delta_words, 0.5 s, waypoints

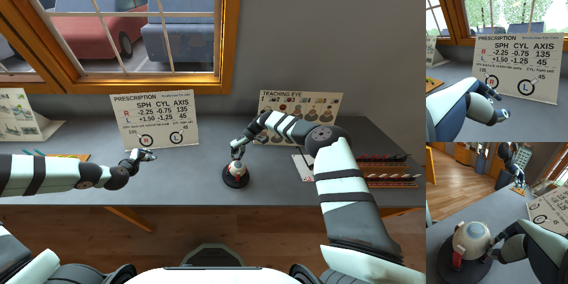R 113 562 385, 0 90 -43, -100 1 1, 3, tips 13 29 105, 13 51 105, 6 38 54, -8 35 49. L -261 498 361, 51 69 51, 71 0 -70, 12, tips 12 -22 104, 13 -57 105, 6 -36 63, -9 -33 55. Base. Head 0 49. Camera 649, 0 75 66, 100 0 0

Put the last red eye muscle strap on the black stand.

R right 2 down 6 tipaway 0 close 3t500504499i501496499m500499501r500500500 L up 1 open 1t500501500i500500500m500500500r500500499
